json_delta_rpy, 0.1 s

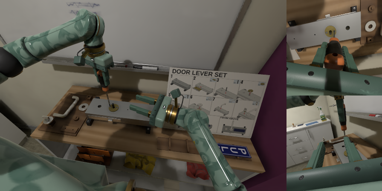R 436 -129 223, 25 97 -1, 97 -25 3, 44. L 514 24 247, -1 -1 -100, 41 91 -1, 32. Base. Camera 105 -202 584, 72 10 -69, 15 -99 1

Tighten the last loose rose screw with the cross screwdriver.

{"left": {"rotation": {"roll": 0.0, "pitch": 0.1, "yaw": 12.0}, "grip": 0.00}}
